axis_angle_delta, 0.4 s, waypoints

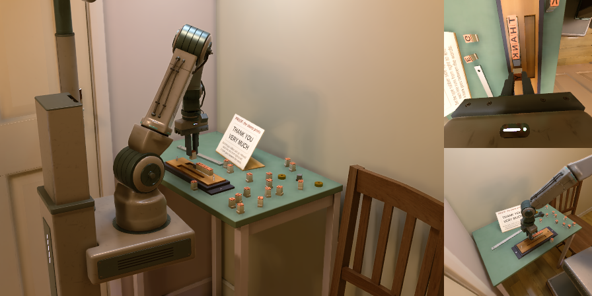R 377 332 78, 0 -1 -100, -99 -14 0, 15. Base. Camera -496 -1549 843, 44 83 -34, 88 -47 0

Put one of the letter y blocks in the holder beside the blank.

position: 0.1 -0.1 -0.5; rotation: -0.70 -0.22 -0.69 0.1; gripper: 1.2
base: 0.0 0.0 0.0
